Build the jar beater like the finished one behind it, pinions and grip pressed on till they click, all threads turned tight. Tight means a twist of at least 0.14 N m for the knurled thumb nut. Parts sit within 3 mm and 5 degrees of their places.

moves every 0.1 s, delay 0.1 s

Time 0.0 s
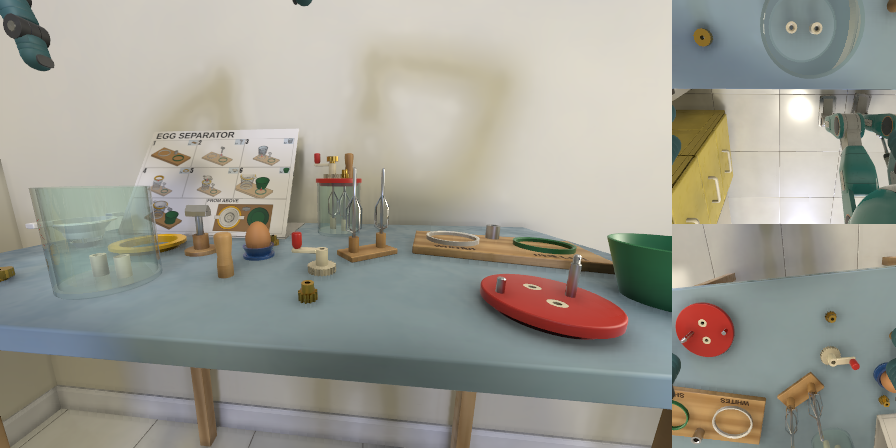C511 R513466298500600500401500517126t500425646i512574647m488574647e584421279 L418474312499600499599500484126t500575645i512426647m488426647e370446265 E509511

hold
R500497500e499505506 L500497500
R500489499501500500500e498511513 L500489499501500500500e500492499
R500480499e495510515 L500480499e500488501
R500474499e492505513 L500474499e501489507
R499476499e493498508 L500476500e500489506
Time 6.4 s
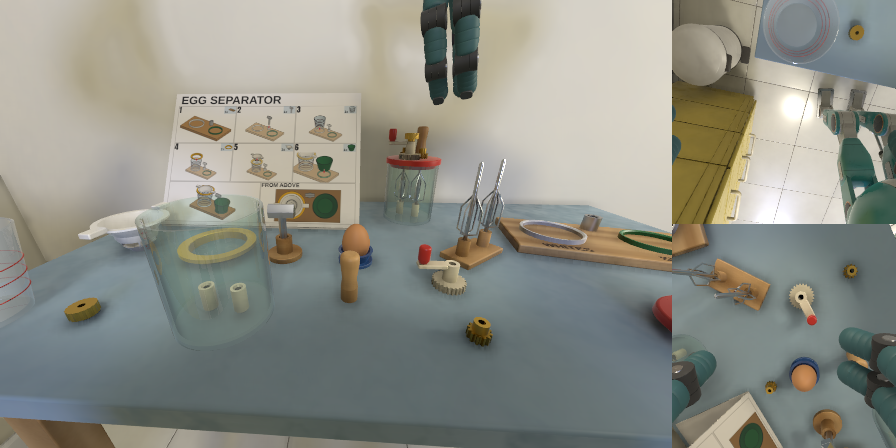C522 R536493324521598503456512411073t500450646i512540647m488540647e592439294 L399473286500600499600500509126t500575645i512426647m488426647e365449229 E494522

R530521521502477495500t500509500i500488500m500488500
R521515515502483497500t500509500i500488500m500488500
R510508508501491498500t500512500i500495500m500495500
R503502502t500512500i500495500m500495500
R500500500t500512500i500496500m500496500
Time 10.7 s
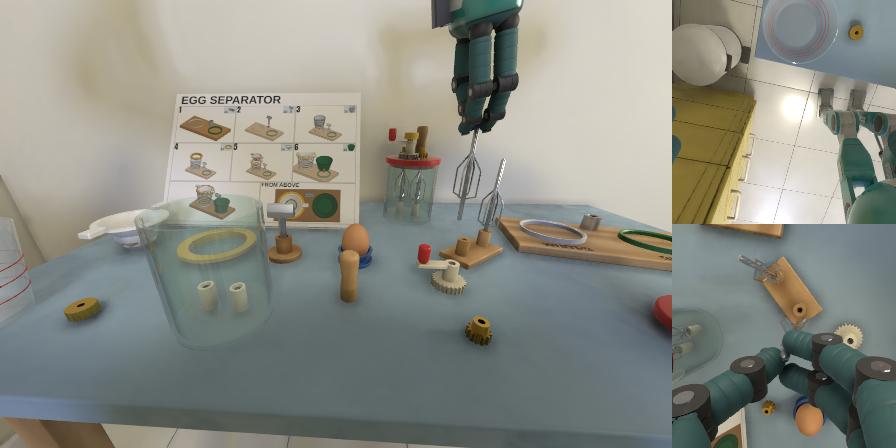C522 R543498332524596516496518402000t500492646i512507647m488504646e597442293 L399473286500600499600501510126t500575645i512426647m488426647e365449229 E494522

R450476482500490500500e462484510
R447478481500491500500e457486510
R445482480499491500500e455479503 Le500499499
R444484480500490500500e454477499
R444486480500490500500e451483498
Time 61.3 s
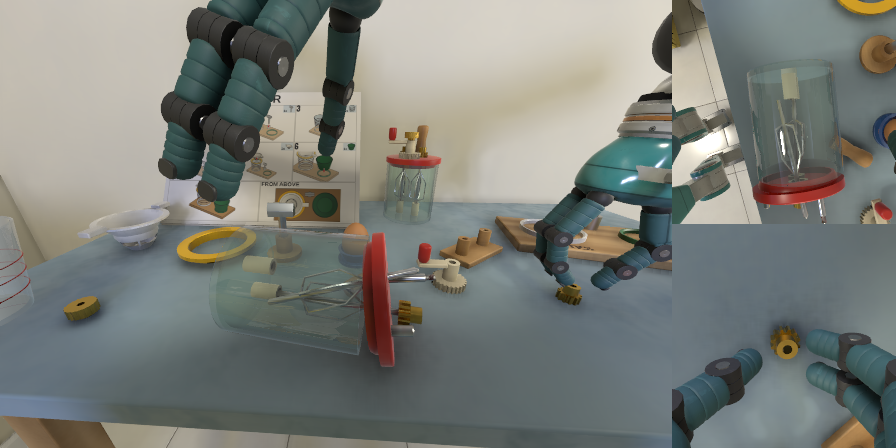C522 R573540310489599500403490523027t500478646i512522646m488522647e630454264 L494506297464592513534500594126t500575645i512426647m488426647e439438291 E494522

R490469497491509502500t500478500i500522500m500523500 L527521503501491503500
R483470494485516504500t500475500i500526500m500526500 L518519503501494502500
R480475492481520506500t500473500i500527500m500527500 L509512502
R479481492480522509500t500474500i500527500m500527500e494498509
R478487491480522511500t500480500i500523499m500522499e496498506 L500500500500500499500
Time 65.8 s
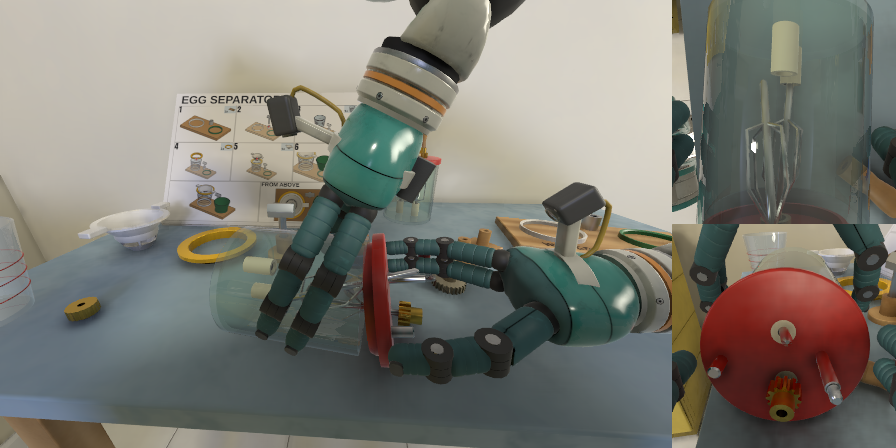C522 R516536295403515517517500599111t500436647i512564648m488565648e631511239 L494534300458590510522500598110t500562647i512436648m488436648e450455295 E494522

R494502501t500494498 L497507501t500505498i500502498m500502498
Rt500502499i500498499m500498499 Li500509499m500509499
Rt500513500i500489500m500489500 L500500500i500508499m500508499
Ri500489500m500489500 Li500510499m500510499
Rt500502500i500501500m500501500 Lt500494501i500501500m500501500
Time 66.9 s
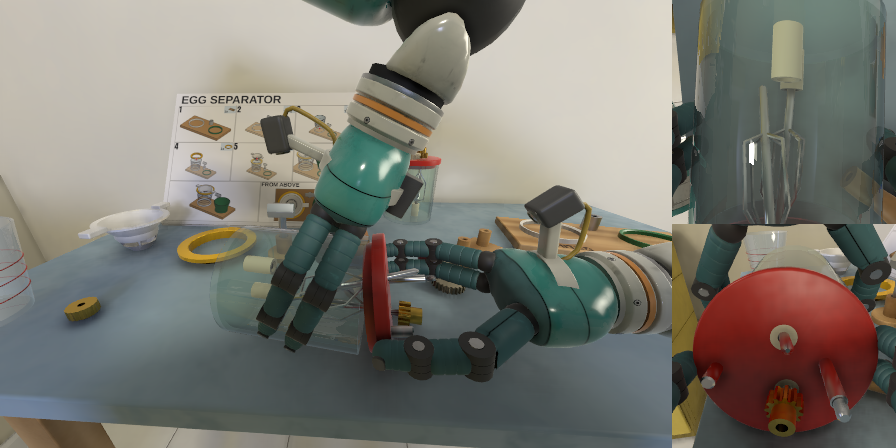C522 R514537295403516517517500599105t500439646i512561647m488561647e629512242 L493536301458590510522500598099t500561646i512445647m488445647e448456295 E494522

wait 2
R500497500 L500497500
R500494500 L500494500
R500492500 L500492500
R500493500500500501500 L501492500
R500492500501500501500 L501492500499500499500
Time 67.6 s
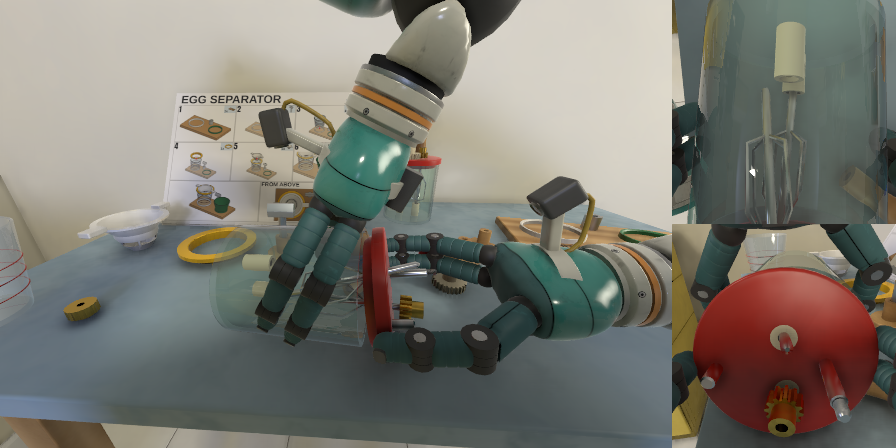C522 R514535295403516517517500599105t500439646i512561647m488561647e630511242 L493535301458590510522500598099t500562645i512446647m488446647e448455295 E494522

R500492500502501501500 L500491500499500498500
R500491500504501500500 L500488500500500498500
R501490501504501500500 L500487500500500498500
R501488501505501501500 L500488500499500497500
R501488501505500501500 L500488500499500497500
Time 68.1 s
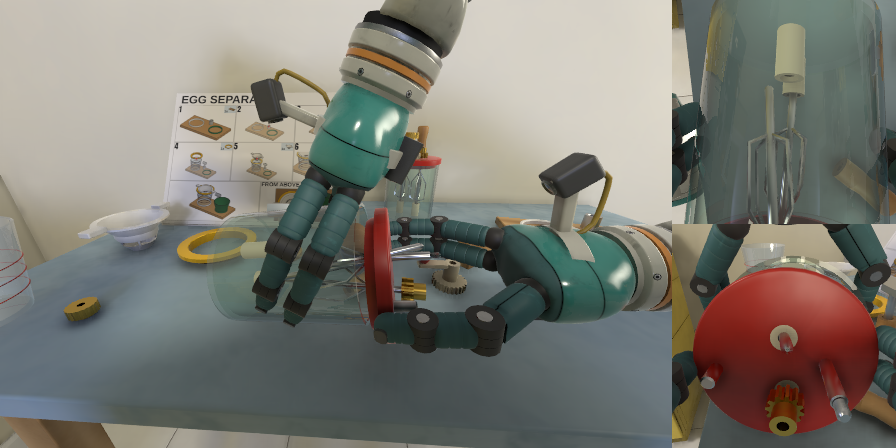C522 R514530295403514519518495598105t500439646i512561647m488561647e631509242 L493530301462592509522500597099t500562645i512446647m488446647e445453295 E494522

R501488501505500501500 L500488500500500498500
R501488501504501501500 L500488500500500498500
R501490500504501501500 L500489500499500498500
R501492501 L500491500500500498500
R500496501502500501500
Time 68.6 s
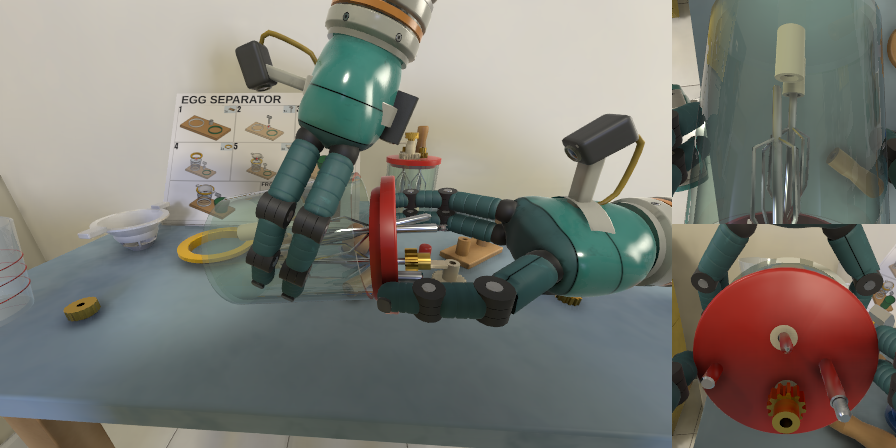C522 R515524296403511521520487597105t500439646i512561647m488561647e632508241 L493524301467594507522500597099t500562645i512446647m488446647e441450294 E494522

hold
R500500499500500500500
hold
hold
Lt500475501i500518500m500518500
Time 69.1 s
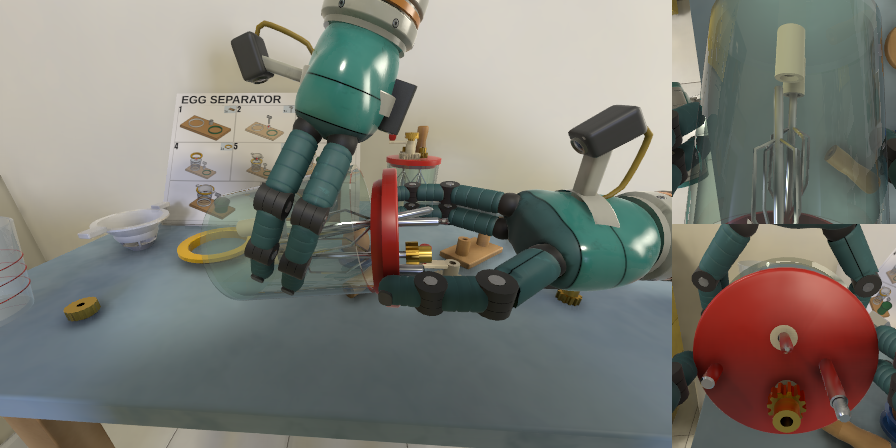C522 R515523296403510521520486597105t500439646i512561647m488561647e632508240 L493523301468594507522500597099t500562645i512446647m488446647e440449294 E494522

Lt500466499i500525499m500525499
Lt500465499i500526499m500526499
Li500527499m500527499
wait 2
R497495500499500496500 L497497500499500497500
R494489501499500493500 L494495500498500493500
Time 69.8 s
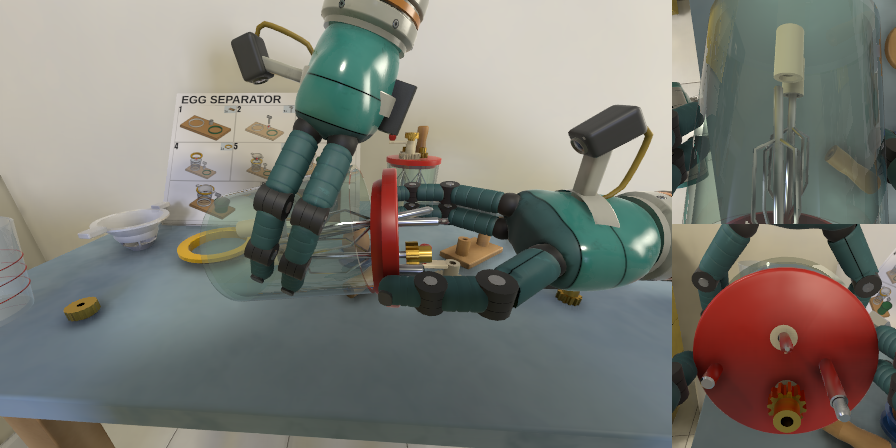C522 R514523296403511521520486597105t500439646i512561647m488561647e632508240 L493523301468595507522500597098t500561645i512445647m488445647e440449294 E494522

R492487501499500491500 L492494501498499490500
R492487501498500490500 L493495501498499490500
R492488500498499491500 L494495501498499491500
R493490499499499493500 L495496501498500493500
R495491500499499495500 L496496501499500494500
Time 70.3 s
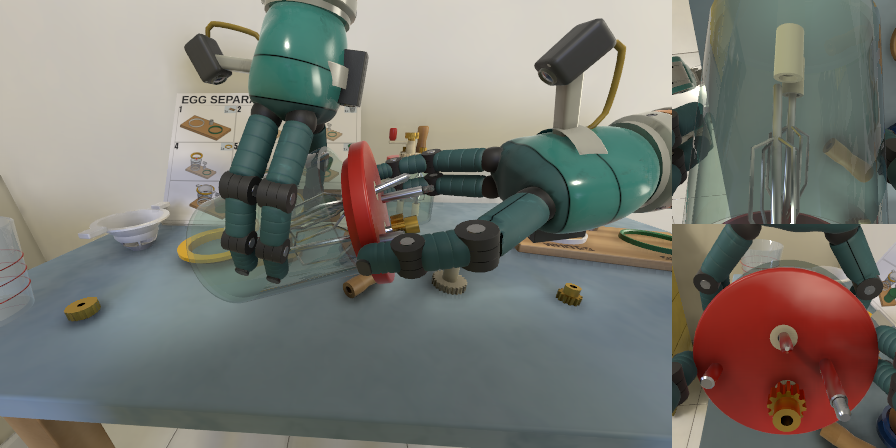C522 R510517296406527520517486598105t500439646i512561647m488561647e633482259 L490522301485599503521500598098t500561645i512445647m488445647e427450292 E494522

R496491502499500495500 L496496500499500495500
R494492500499500495500 L496497500499500495500
R493493501500500495500 L496498501499500495500
R495494502500501495500e484465516 L496498501499500494500
R495493502500501494500 L495498501499499494500
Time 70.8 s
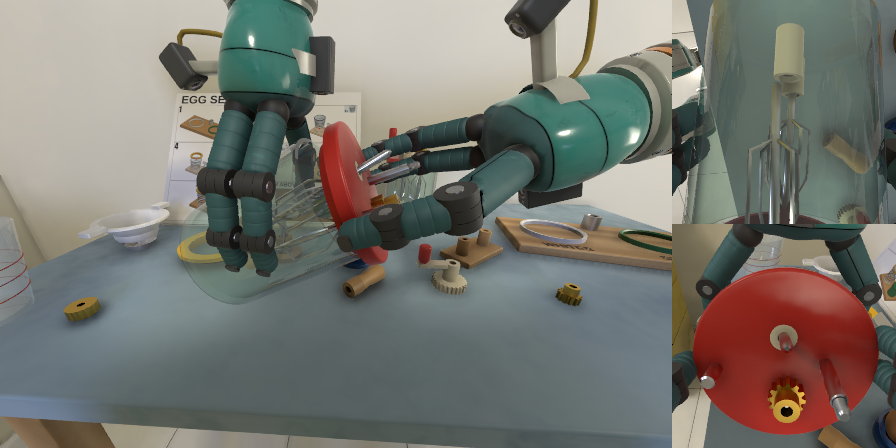C522 R508513297409536520516486598105t500439646i512561647m488561647e627462270 L488521301496600500521500598098t500561645i512445647m488445647e418452291 E494522

R492491502500501493500 L494498501499499493500
R491492502499501492500 L494498502498500492500
R489491502499500492500 L494498502498500491500
R490491502500501492500 L493498501498500492500
R494494502500501494500e478470506 L495498501499500495500
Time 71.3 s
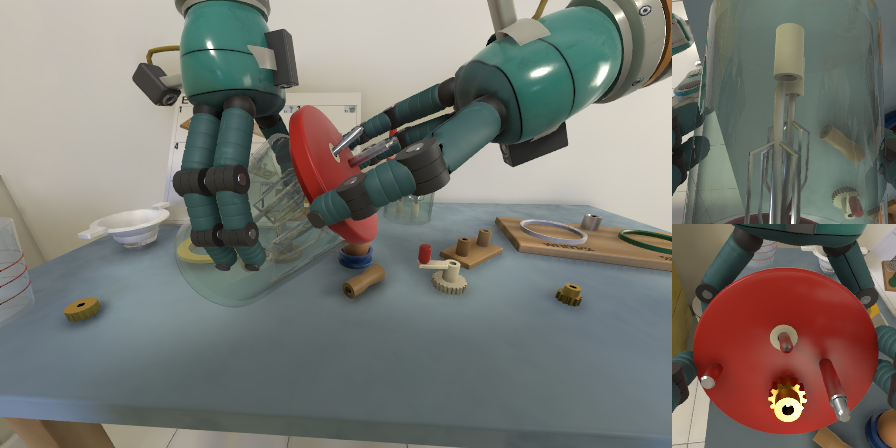C522 R503510298415548521516486598105t500439646i512561647m488561647e616442278 L485521302511599497521501598098t500561645i512445647m488445647e408455287 E494522

Re489486502 L499498500500500498500
L501499500
hold
hold
R499498500
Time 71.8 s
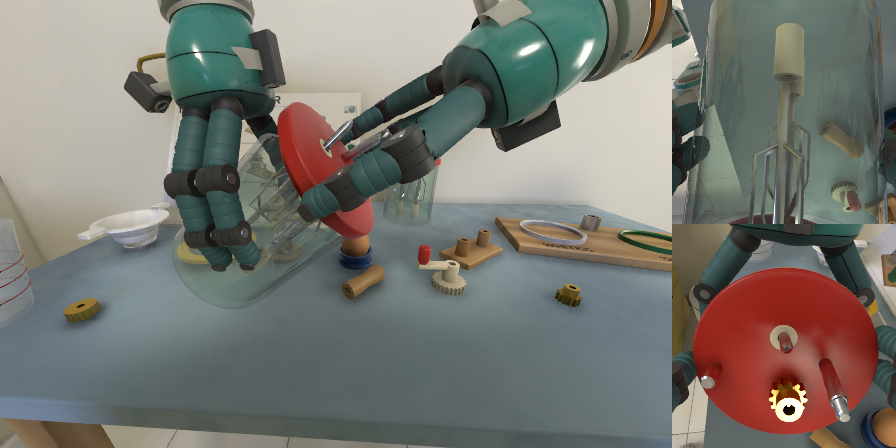C522 R502509299417551521516485598105t500439646i512561647m488561647e610434280 L485521302515599496521501598098t500561645i512445647m488445647e404456285 E494522

R498497501
R498497501
R499497501e495496500
Re497495499
Le500497500
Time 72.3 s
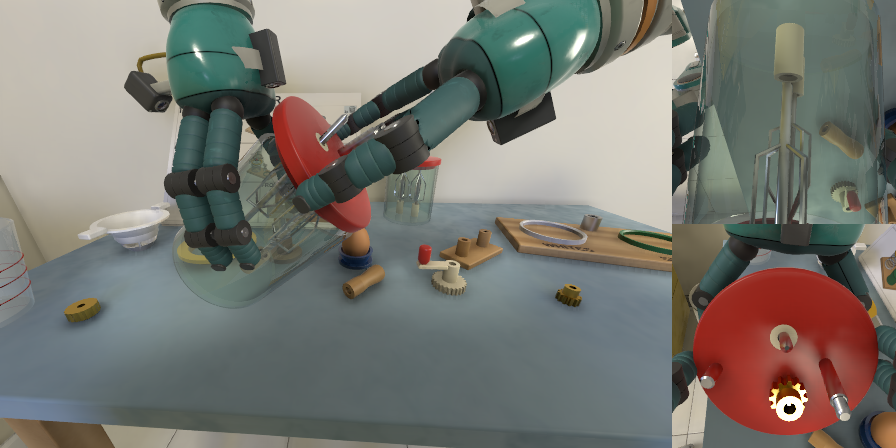C522 R502508299417551521516485598105t500439646i512561647m488561647e609433280 L485521302514599496521501598098t500561645i512445647m488445647e404456285 E494522

hold
R500499500
hold
R498501500
R497501500
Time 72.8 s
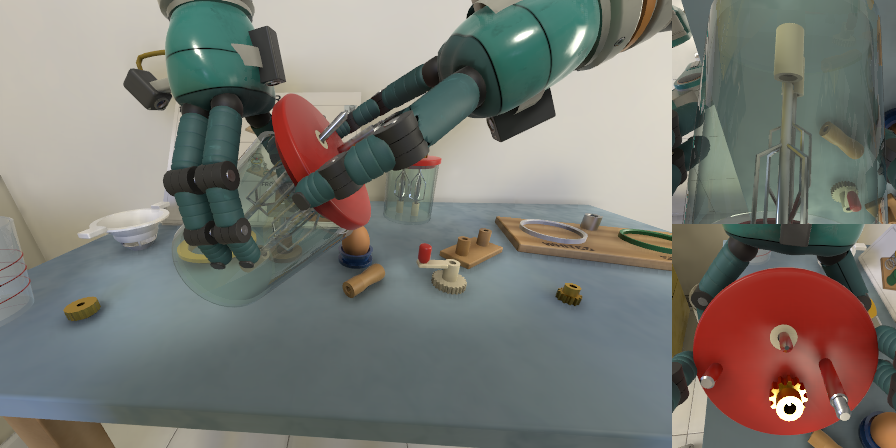C522 R501508299417551521516485598105t500439646i512561647m488561647e609432280 L485521302514599496521501598098t500561645i512445647m488445647e405456285 E494522

R497502500
R497502500
hold
R500500500
hold
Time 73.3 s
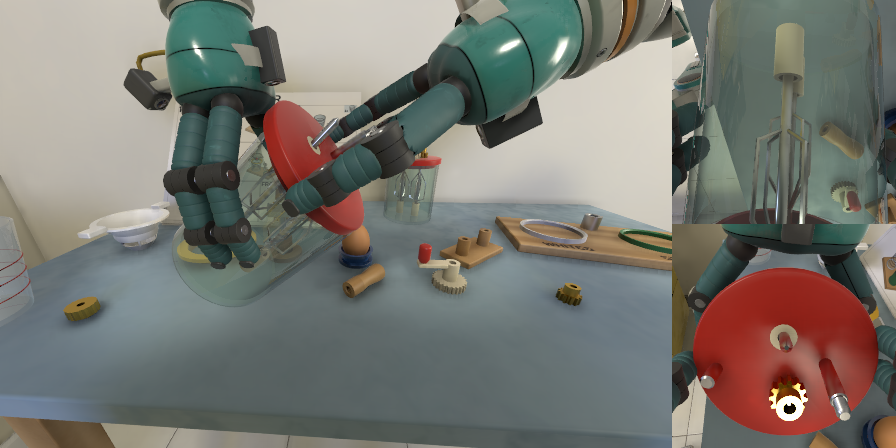C522 R500509300417551521516485598105t500439646i512561647m488561647e607432282 L485521302514599496521501598098t500561645i512445647m488445647e405456285 E494522

hold
R496498500498499494500 L498499500500500497500
R493497501496498487500 L496500501499500494500
R491496502495498484500e452449495 L493500501499500493500
R492497502494498483500 L494500501498500493500
R491496503496499485500 L494500501498500491500
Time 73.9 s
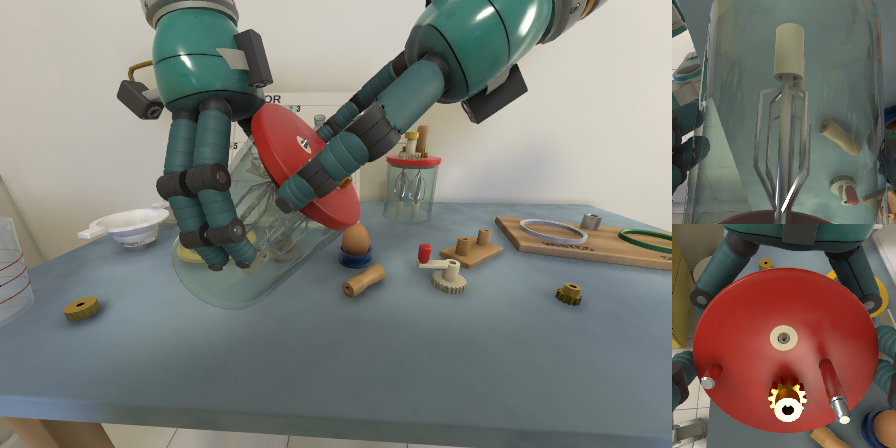C522 R498508300425564516512489599105t500439646i512561647m488561647e595419281 L483521303522598495521500598098t500561645i512445647m488445647e400458283 E494522

R488496503497500487500 L493502502498500489500
R484497503497500486500 L490503502497500487500
R481497504497500484500e450479490 L488502503497500485500
R482497504497500485500 L488502503497500486500
R486498503498500488500 L491502502498499488500
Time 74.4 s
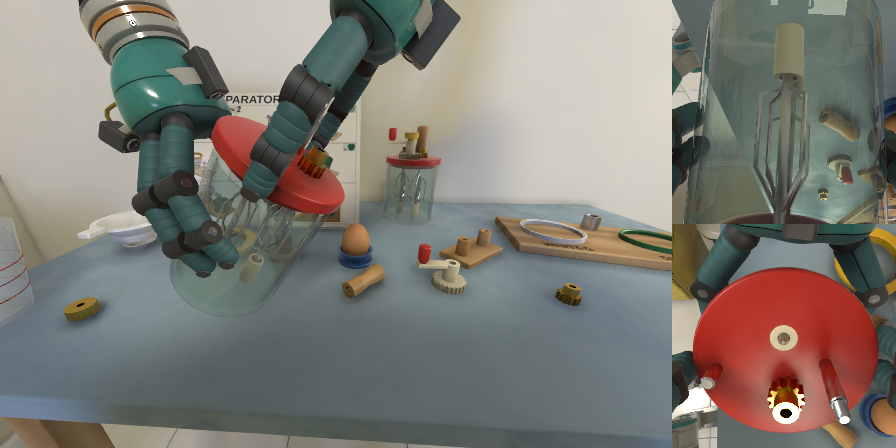C522 R491507302446584510508494599105t500439646i512561647m488561647e569403277 L480523304543590490521501598098t500561645i512445647m488445647e389465275 E494522

R492499501499500493500 L496501501499499493500
hold
hold
R501499500
L500498500
